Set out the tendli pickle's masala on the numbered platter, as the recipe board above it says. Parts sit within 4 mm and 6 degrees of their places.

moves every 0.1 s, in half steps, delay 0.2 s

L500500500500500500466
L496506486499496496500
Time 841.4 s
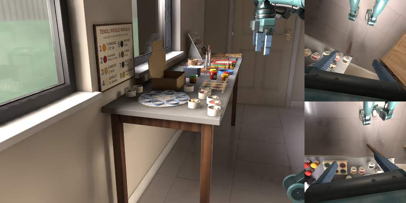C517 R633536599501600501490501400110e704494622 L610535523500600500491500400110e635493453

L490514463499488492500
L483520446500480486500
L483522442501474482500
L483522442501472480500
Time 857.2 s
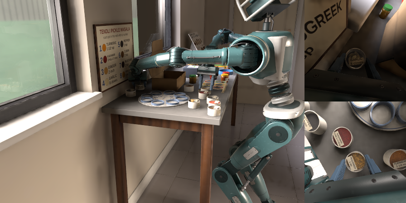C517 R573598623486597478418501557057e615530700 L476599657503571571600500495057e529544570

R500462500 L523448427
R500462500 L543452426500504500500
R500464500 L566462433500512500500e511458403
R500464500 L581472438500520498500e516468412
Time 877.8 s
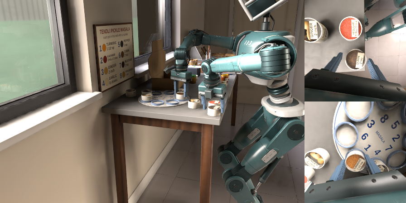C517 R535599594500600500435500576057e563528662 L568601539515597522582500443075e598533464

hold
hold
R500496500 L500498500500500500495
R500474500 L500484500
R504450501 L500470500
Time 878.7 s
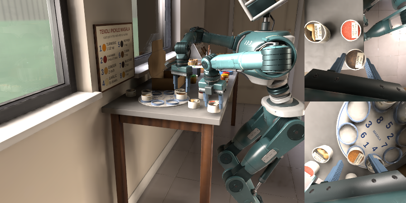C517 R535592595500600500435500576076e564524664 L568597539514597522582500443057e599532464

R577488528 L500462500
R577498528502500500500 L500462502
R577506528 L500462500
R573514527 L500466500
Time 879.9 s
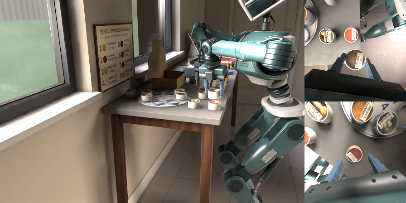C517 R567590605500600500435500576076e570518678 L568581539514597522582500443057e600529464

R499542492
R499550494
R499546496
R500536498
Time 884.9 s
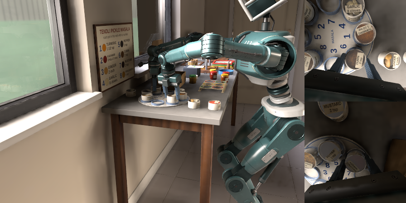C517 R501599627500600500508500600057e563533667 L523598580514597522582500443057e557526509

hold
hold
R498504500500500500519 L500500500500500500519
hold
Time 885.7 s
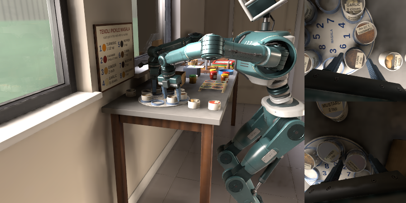C517 R501600627500600500508500600076e563533667 L523599580514597522582500443075e557527509

R497432496501506518500 L509444494494512503500e510462500
R491428493502510528500 L517446489493518505500
R473446484505512534500 L530458483491522508500
R450470476505512534500 L541470475491522508500
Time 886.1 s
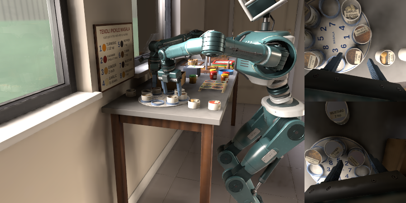C517 R500591627494600501510500600076e565528670 L524590579514597519580500440076e558522509

R428488481505512534500e494490464 L546482472491522508500
R416494495506512536500e492496461 L550490472493522507500
R412496504508512535500 L552498471493522507500
R412500506508512535500 L552502471493522507500
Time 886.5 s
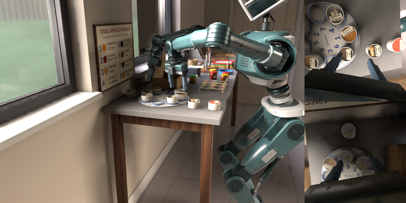C517 R490582623470595506519500598076e565522667 L532583575511599511569500428076e562516504

R412506506508512535500 L550508472493522509500
R416512507510512535500 L549512474493522509500
R438522506511510531500 L539522480493522509500
R460528504508508527500 L524530486495522509500e505498495
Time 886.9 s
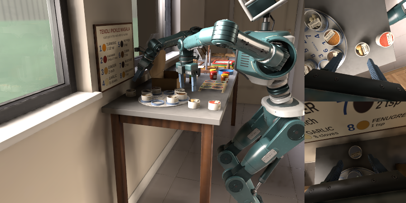C517 R472582624447584515527500596076e563525657 L543584569506600505556501417076e566514498

R481526505505506517500 L511528494497514505500
R494518503 L504516497498506502500
R500508500 L502508500
L500502500
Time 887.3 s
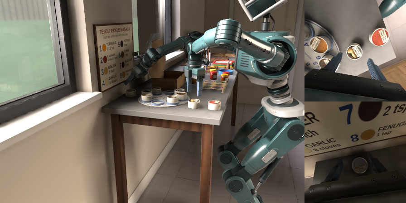C517 R462587625434571523533500594076e561531650 L549589566500600501544500410076e568513496

hold
hold
R505520505 L499520504
R509538509 L497540507
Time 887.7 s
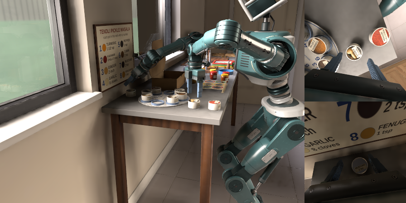C517 R462588625434571524534500594076e561532650 L549590566500600500543500410076e568514496

R508548509 L497548507
R505544503 L497544505
R502532502 L500534502
R502520500 L500520500
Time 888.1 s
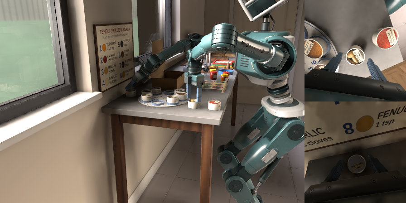C517 R463594627434571524534500594076e561534652 L549596567500600500543500410076e565517498

R500508500 L500508500
hold
hold
R500500500500500502478 L500500500500500500477
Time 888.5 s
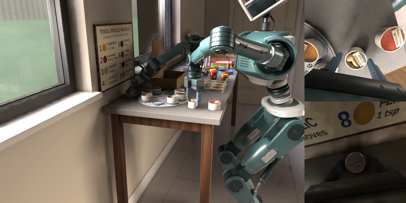C517 R464599627434571524533500594076e561536652 L549601567500600500543500410076e564519499

hold
hold
hold
hold
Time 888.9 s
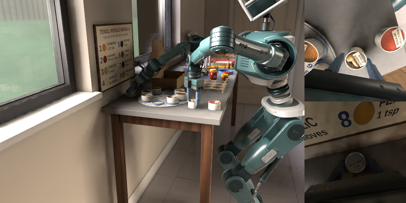C517 R464599627433570524533500594065e561536652 L549601567500600500543500410064e564519499

R500500500500500500494
R500494500 L500496498500500500495
R502472500 L500474498500502500500
R504448501 L498450500500506500500
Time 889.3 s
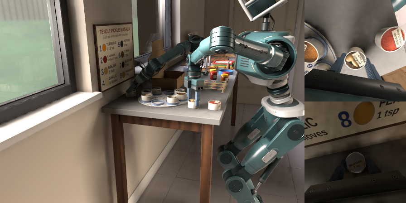C517 R464599627433570524533500594057e561536652 L549601567500600500543500410057e564519499

R521432503 L489436506500512500500
R541432504 L475436508500516500500e507472507
R563444502 L455446511500518500500
R578462504 L442460515500518500500
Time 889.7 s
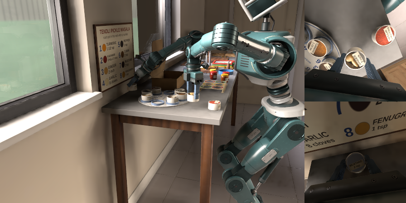C517 R467588627433570524533500594057e562530655 L547591567500600500537500407057e566516497

R586480506e528444546 L434476519500520500500
R590490506502502498500 L430486519500520500500
R592496506 L428492520500518500500
R592500506 L426498520500518502500
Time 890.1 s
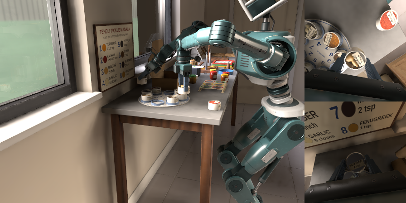C517 R483581628433570523533501594057e567516666 L534584571501600500524500403057e564514502

R592504508 L426500520500520502500e477512546
R592506506 L428502520500520502500e479510548
R590508506 L430506519500518502500
R584512505e517484518 L430510519500518502500
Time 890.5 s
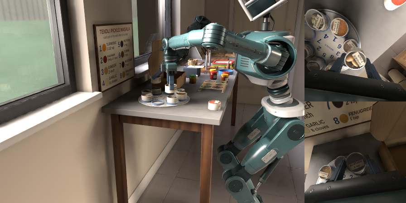C517 R502580628433570524534500594057e572509673 L519583575501600500510500400057e559517511

R565518504e509492509 L444516515500518500500
R545524503e501500504 L461520510500518500500
R521522503 L480520503498512502500
R506518501 L494516501500506502500
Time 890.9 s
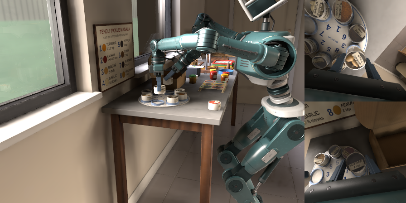C517 R518583629433570524534500594057e576506677 L506586578501600500496500400057e555522521

hold
R500502498
hold
L500500500
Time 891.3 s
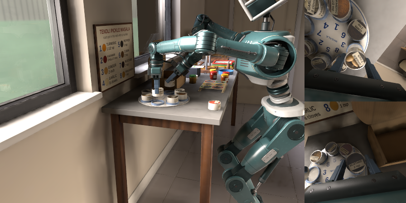C517 R520586629433571524534500594057e575507677 L504588578500600501492501400057e554524523

R500502500 L500502500
R499516496 L500516502
R499532492 L500532502
R496538490 L500540502
R497532494 L500534502
R500524498 L502526502
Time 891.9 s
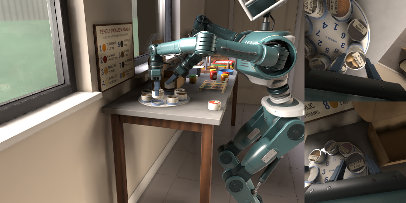C517 R520590628433571524534500594057e573510676 L504592579500600500492500400057e553526523

R502518500 L500518500
R500514500 L500512500
R500508500 L500508500
hold
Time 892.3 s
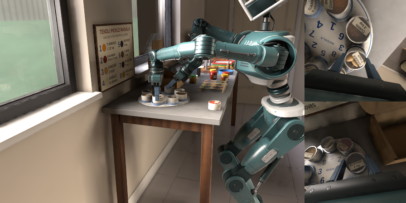C517 R519595628433571524534500594057e570513675 L504598579500600500492500400057e553529523

hold
hold
R500500500
hold
L502500502
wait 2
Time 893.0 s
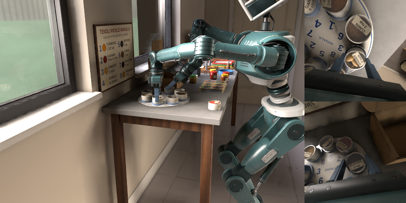C517 R519597628433571524534500594057e570514674 L504599579500600500492500400057e553529524

R500500500500500500519 L502500502500500500519
hold
Re501492496
hold
hold
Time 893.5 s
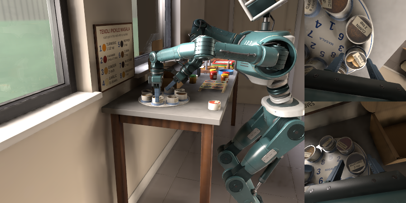C517 R519597628433571524534500594068e570514674 L504599579500600500492500400067e553529524

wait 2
R500498500
R500484500 L500486500
R502462500 L500460500
R506444501 L510440498
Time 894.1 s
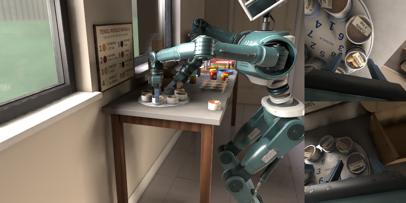C517 R519596628433571524534500594076e570513674 L504599579500600500492500400076e553529524

R514440502 L526432496
R523442502e526462512 L541436493
R533446501e528462512 L553440491
R539450502e529466514 L561448490e523458466
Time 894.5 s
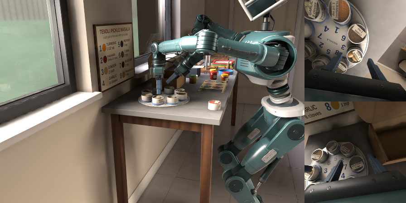C517 R521585628433571524534500594076e574508677 L508586578500600500492500400076e554524521

R543456503e529470514 L567454489
R545458505 L569460491
R549460502 L571462491
R545466503502500500500 L564468492
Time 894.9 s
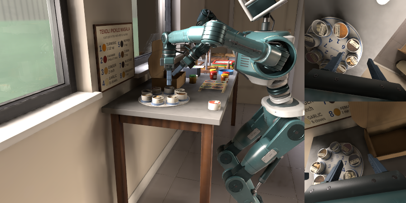C517 R530574628433571524534500594076e580500679 L521576577499600500492500400076e559515513

R537474504 L547476492
R523482502 L528486496
R510492500 L512494498
hold
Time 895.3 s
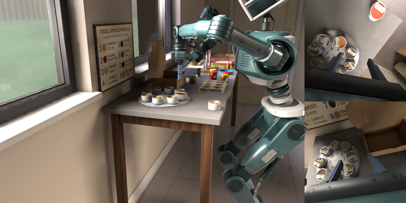C517 R539567629433571524534500594076e586496682 L533569575499600501492501400076e564510507

hold
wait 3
L498502500
hold
hold
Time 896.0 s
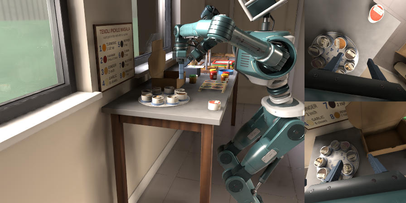C517 R539567629433571524534500594076e586495682 L534569575500600500492500400076e564510506

hold
hold
hold
hold
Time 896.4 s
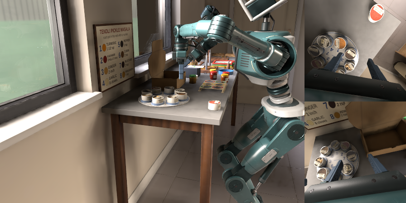C517 R539567629433571524534500594076e586495682 L534569575500600500492500400076e564510506

hold
hold
hold
hold
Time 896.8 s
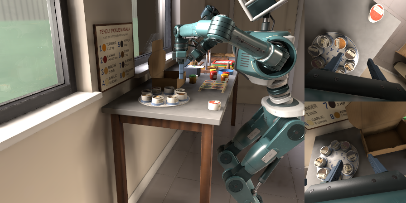C517 R539567629433571524534500594076e586495682 L534569575500600500492500400076e564510506

done
